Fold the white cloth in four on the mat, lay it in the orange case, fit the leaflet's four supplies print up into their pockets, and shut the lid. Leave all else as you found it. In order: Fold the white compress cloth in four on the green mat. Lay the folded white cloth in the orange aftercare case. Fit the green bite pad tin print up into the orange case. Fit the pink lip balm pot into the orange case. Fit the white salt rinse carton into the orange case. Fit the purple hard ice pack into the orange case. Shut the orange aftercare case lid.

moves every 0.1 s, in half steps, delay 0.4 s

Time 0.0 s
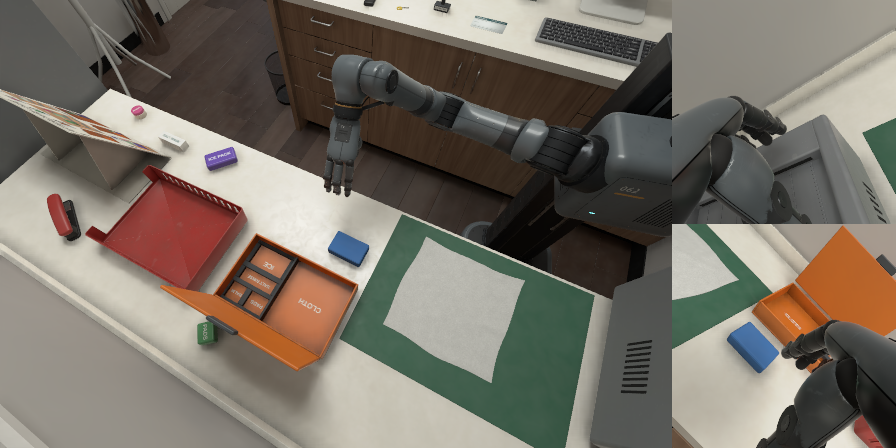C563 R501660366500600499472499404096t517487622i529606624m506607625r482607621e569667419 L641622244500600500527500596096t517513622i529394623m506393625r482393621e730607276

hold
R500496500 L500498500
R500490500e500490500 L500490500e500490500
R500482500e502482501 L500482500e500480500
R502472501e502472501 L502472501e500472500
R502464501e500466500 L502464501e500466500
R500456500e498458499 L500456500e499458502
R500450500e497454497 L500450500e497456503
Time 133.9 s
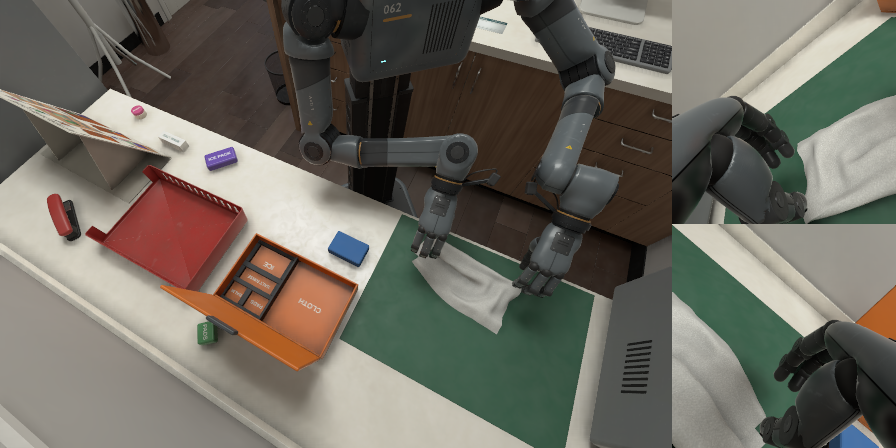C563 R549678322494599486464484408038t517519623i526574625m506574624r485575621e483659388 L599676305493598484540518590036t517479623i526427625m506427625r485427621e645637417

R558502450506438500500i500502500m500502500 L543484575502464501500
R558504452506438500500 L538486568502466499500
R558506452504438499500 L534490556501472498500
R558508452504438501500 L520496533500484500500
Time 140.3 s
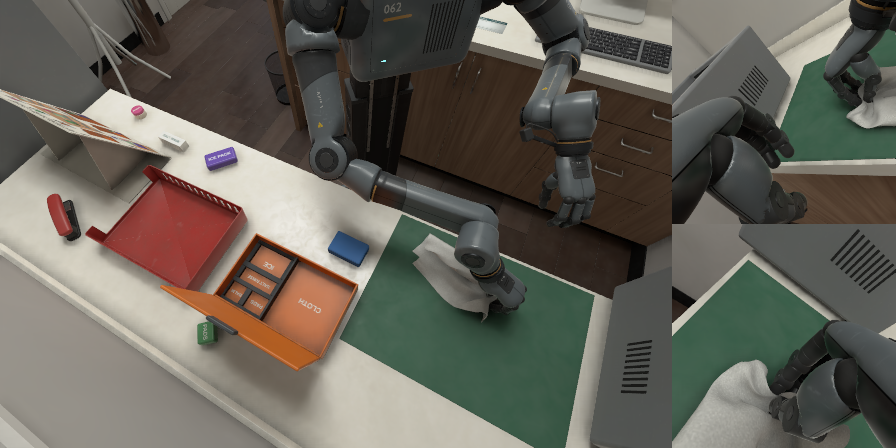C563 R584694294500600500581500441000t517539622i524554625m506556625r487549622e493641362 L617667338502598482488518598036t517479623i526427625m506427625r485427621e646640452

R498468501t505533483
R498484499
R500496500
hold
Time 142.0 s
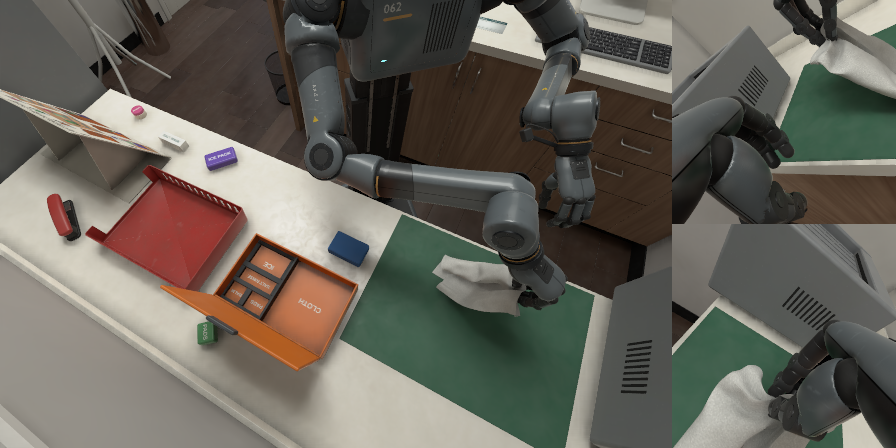C563 R585658289500600500580500440000t517538622i524553625m506555625r487547621e492630353 L617667337502598482488518598036t517479623i526427625m506427625r485427621e646640452

R514434479498500499500
R512442481
R511452484
R505472491
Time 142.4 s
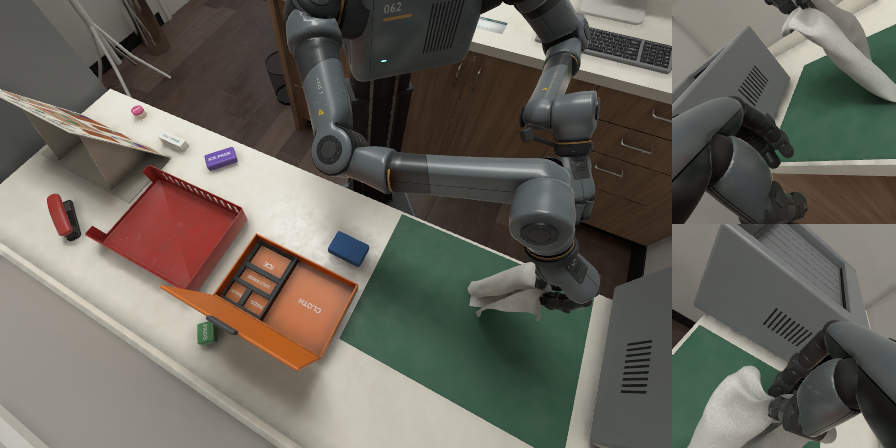C563 R588643285500600500580500441000t517538622i524553625m506555625r487547621e497621349 L617667337502598482488518598036t517479623i526427625m506427625r485427621e646640452

R501490498
hold
hold
hold
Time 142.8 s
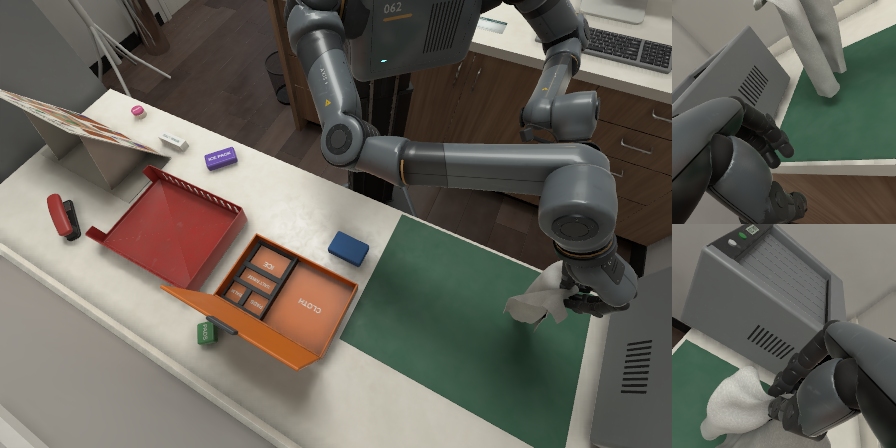C563 R591632281500600500580500441000t517538622i524553625m506555625r487547621e503613347 L617667337502598482488518598036t517479623i526427625m506427625r485427621e646640452

R500500500
hold
hold
hold
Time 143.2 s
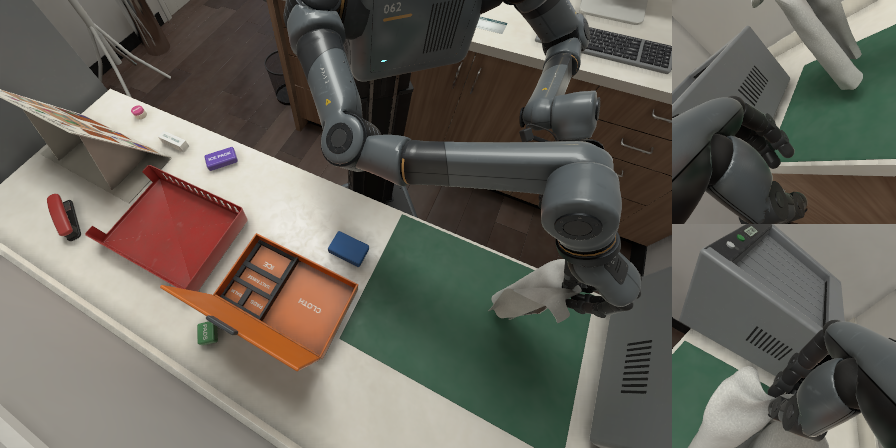C563 R591631281500600500580499440000t517538622i524553625m506555625r487547621e503612346 L617667337502598482488518598036t517479623i526427625m506427625r485427621e646640452

hold
hold
hold
hold
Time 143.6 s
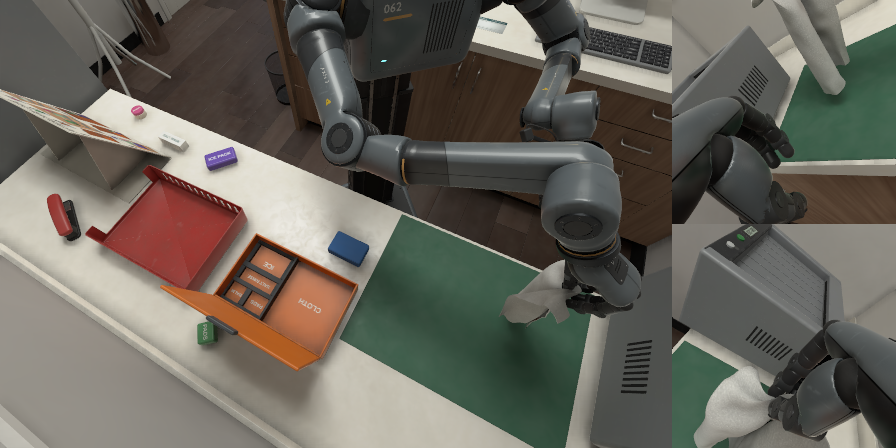C563 R591631281500600499580499440000t517538622i524553625m506555625r487547621e503612346 L617667337502598482488518598036t517479623i526427625m506427625r485427621e646640452

R483510509500498500500
R465522521500496500500
R450532527500494500500
R443536529500492500500
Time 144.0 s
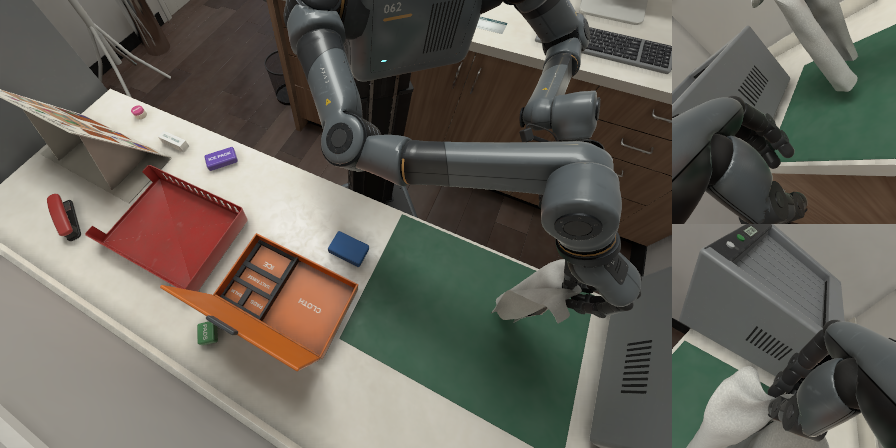C563 R591631281500600499580499440000t517538622i524553625m506555625r487547621e503612346 L617667337502598482488518598036t517479623i526427625m506427625r485427621e646640452

R443540531502494501500e436540512
R445542532502494501500
R449546531
R452548530
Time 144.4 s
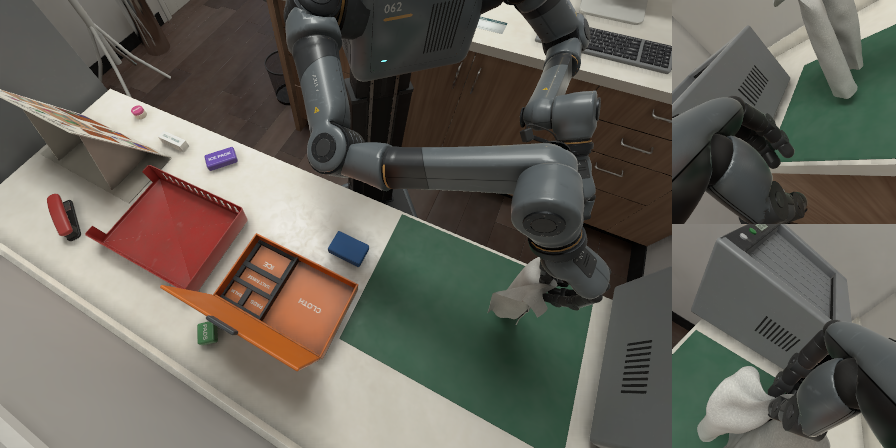C563 R583637286500600499582499443000t517538622i524553625m506555625r487547621e495618347 L617667337502598482488518598036t517479623i526427625m506427625r485427621e646640452

R450550529
R450550529
R452548528
R455548526
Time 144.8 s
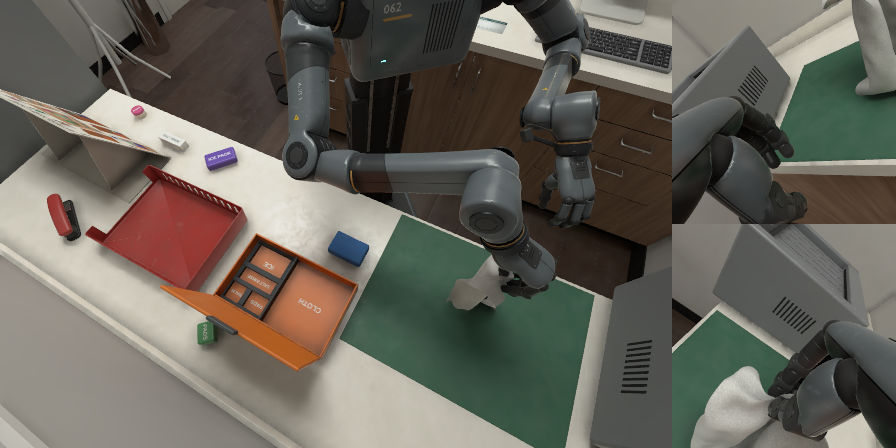C563 R571646292500600499584499446000t517538622i524553625m506555625r487547621e482627351 L617667337502598482488518598036t517479623i526427625m506427625r485427621e646640452

R457548525
R459548526
R459548526
R460548524
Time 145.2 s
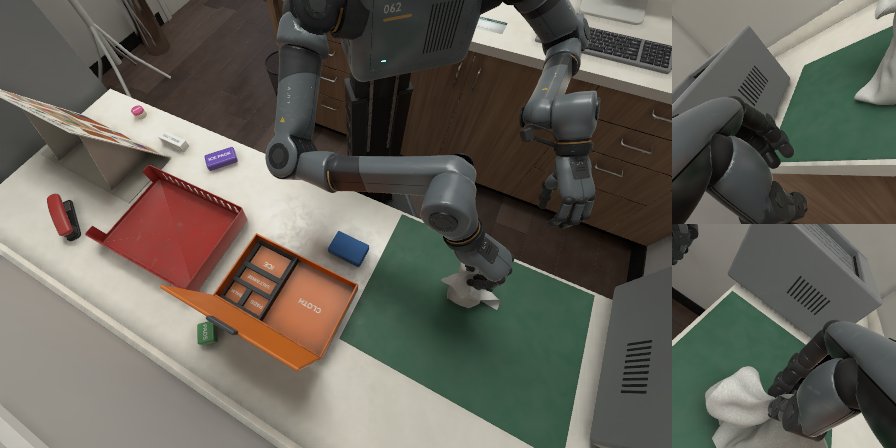C563 R561657299500600499584500446000t517538622i524553625m506555625r487547621e471635358 L617667337502598482488518598036t517479623i526427625m506427625r485427621e646640452

R465542521
R470534518
R482520511
hold
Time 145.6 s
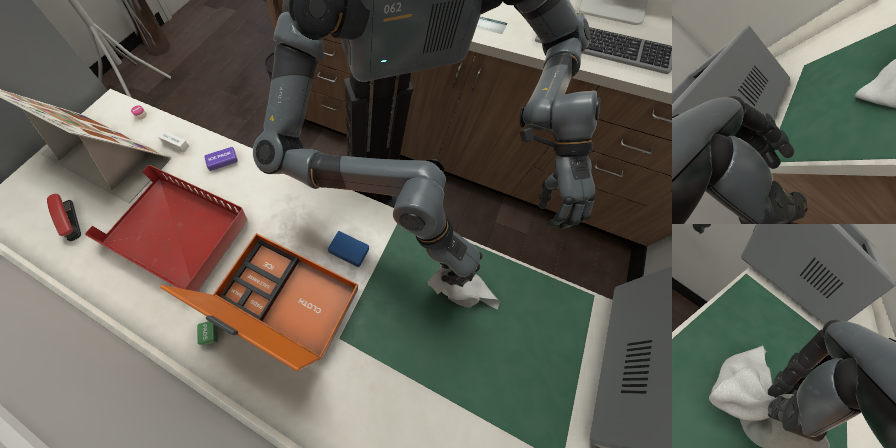C563 R552668304500600499584500446000t517538622i524553625m506555625r487547621e461640366 L617667337502598482488518598036t517479623i526427625m506427625r485427621e646640452

hold
hold
hold
R494478498499498498500 L499496502498512499500
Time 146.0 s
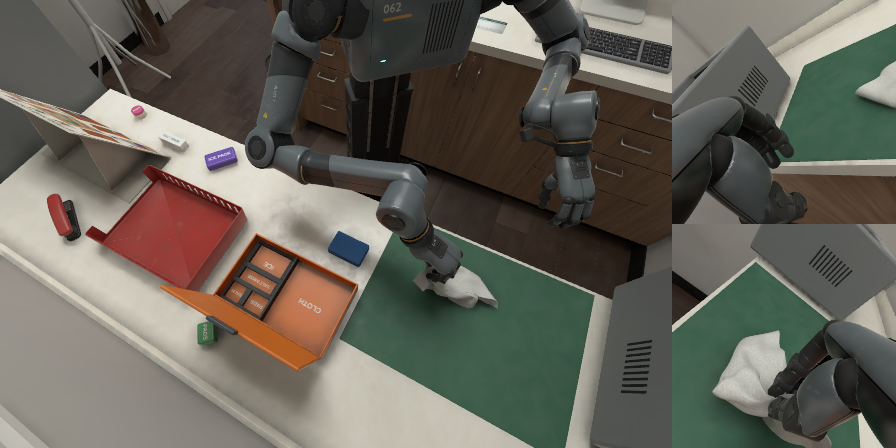C563 R546674307500600499584500446000t517538622i524553625m506555625r487547621e456643372 L617667337502598482488518598036t517479623i526427625m506427625r485427621e646640452

R488452499497496495500 L497492503496522499500
R486430498497494495500 L496492505496526501500
R484420497497494495500 L499492504498526501500
R482418497497494495500 L499492504498526501500
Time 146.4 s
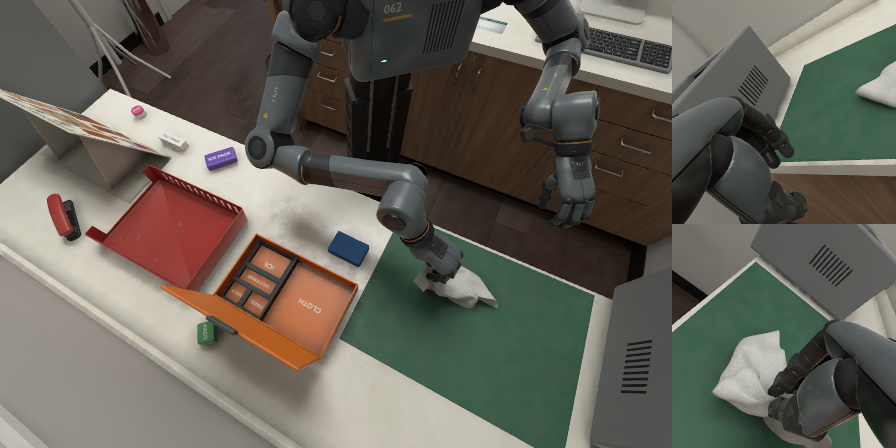C563 R546674307500600500585500447000t517538622i524553625m506555625r487547621e456643372 L617667337501598482489518598036t517479623i526427625m506427625r485427621e646640452

R482420497499494498500 L499492504496526501500
R483422495499496498500 L499492504496526501500
R481424494 L499492502498526501500
R483426495 L499492504498524499500e528446496
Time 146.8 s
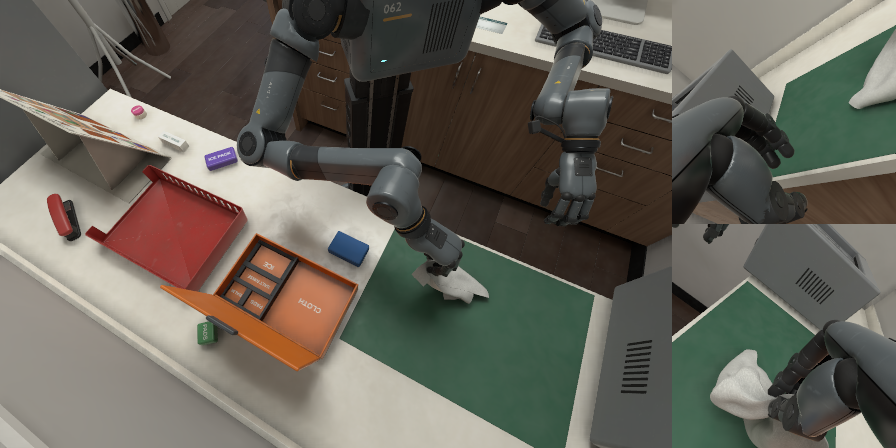C563 R543658307504600497586495450000t517538622i524553625m506555625r487547621e452639370 L616665338498598480508520598036t517479623i526427625m506427625r485427621e650634455

R488432492 L499492504496526499500e526444495
R506452487501498502500 L499492504498526501500
R527474481503498505500 L499492502498524501500
R547500476503500505500 L500496500498516501500
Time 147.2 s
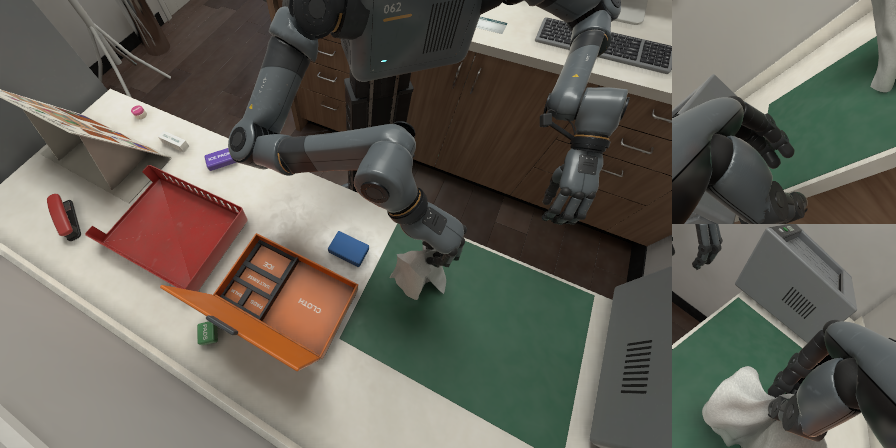C563 R540641306506600496587493452000t517538622i524553625m506555625r487547621e450633366 L616664339493597479526522594036t517479623i526427625m506427625r485427621e655625456

R560522474503502505500
R563532477503500505500
R563534479501500504500
R560538480501500502500
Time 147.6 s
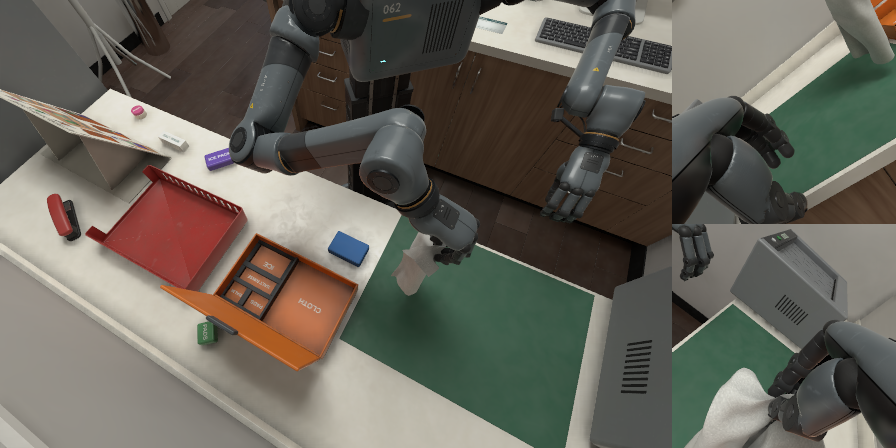C563 R544633302503600498588496452000t517538622i524553625m506555625r487547621e456627358 L615662339489597478544525586036t517479623i526427625m506427625r485427621e661612454

R558542481
R555546483
R555548485
R555548485
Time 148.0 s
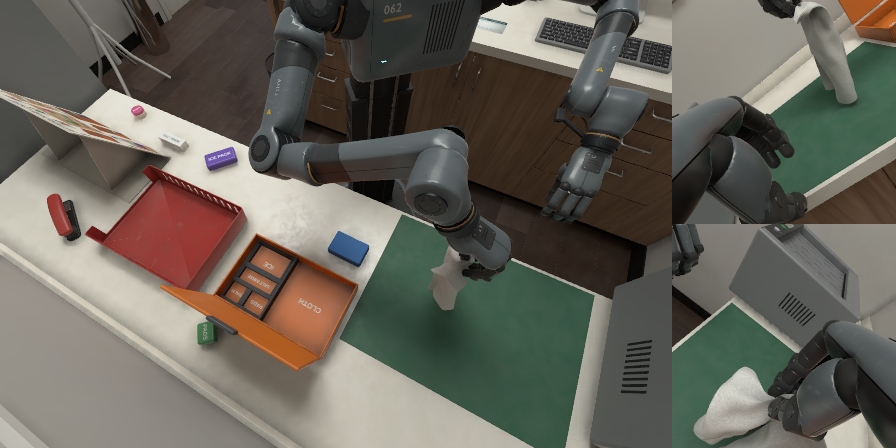C563 R556639297500600500588500452000t517538622i524553625m506555625r487547621e464627354 L615662339489597478544525586036t517479623i526427625m506427625r485427621e661612454

R555548485
R552550486
R550552487
R545552488
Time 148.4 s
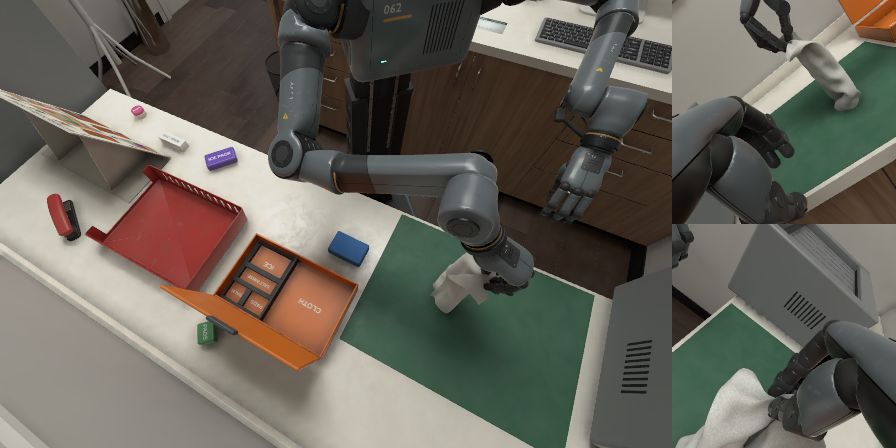C563 R567649293500600501588501452000t517538622i524553625m506555625r487547621e474628352 L615662339489597478544525586036t517479623i526427625m506427625r485427621e661612454

R543554490
R543556490
R543554490
R538554490
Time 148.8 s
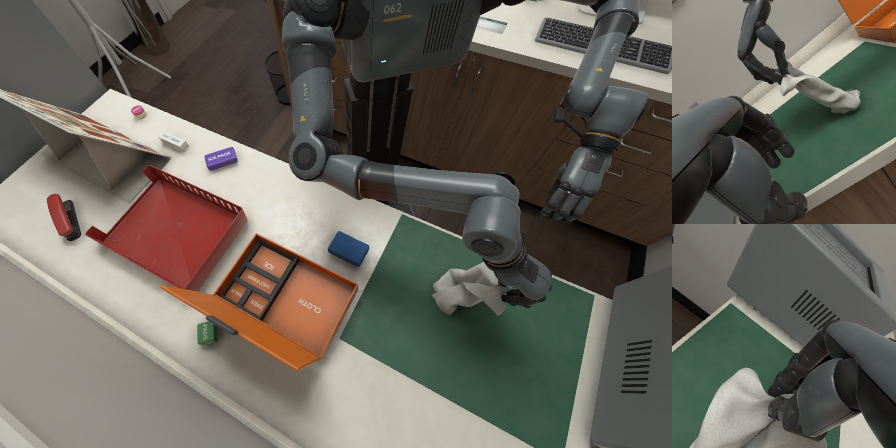C563 R578660290500600500588501452000t517538622i524553625m506555625r487547621e485628352 L615662339489597478544525586036t517479623i526427625m506427625r485427621e661612454

R534554491
R526552495
R520552497
R515548498
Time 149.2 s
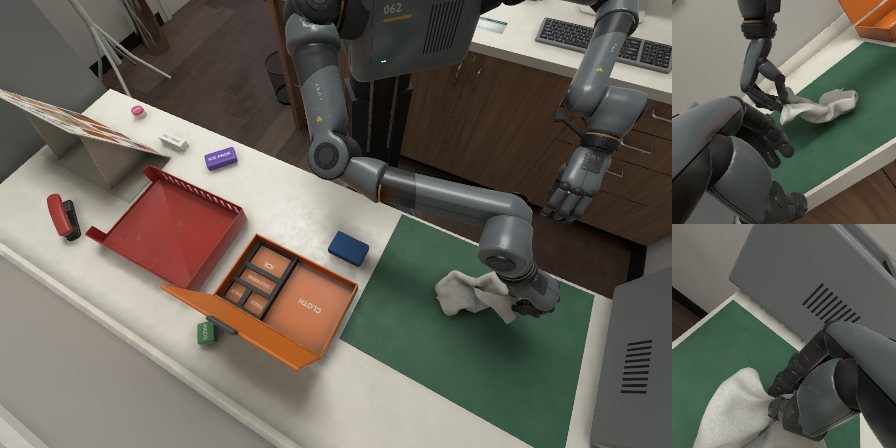C563 R587671288500600500588501452000t517538622i524553625m506555625r487547621e494629353 L615662339489597478544525586036t517479623i526427625m506427625r485427621e661612454

R513540498
R509524498
hold
hold
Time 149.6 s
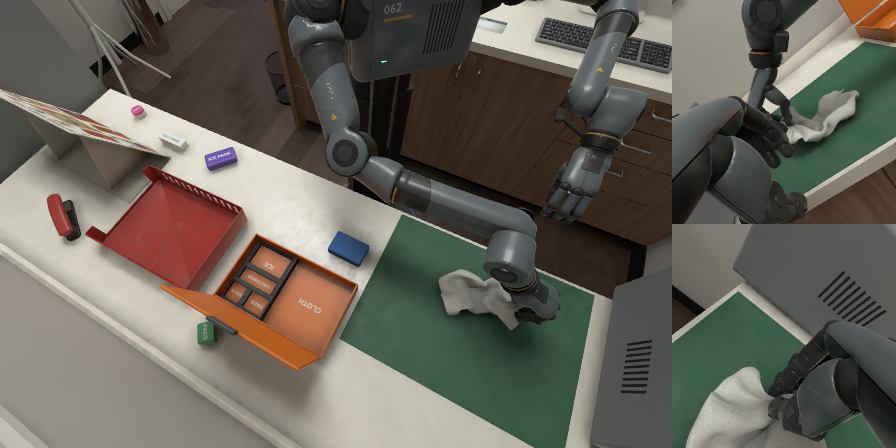C563 R592683286500600500588500452000t517538622i524553625m506555625r487547621e503629355 L615662339489597478544525586036t517479623i526427625m506427625r485427621e661612454

hold
hold
hold
hold
